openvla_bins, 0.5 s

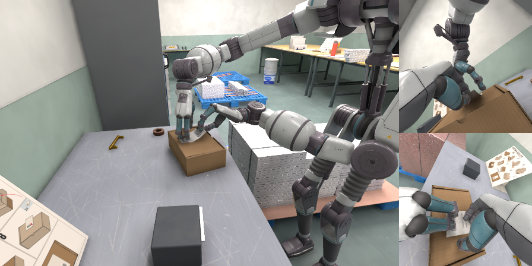R -49 -11 903, 5 80 60, -22 60 -77, 55, tips 21 19 153, 30 94 154, 6 95 154. L 10 -22 901, -75 66 -2, 55 63 55, 0, tips 22 -48 152, 30 -64 154, 6 -65 154. Base. Camera 496, -2 -90 -44

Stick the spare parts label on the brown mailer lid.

128 128 128 128 128 128 132 128 128 128 128 130 128 128 128 128 128 128 128 128 128 128 2 127 135 130 128 121 130 128 125 129 128 128 128
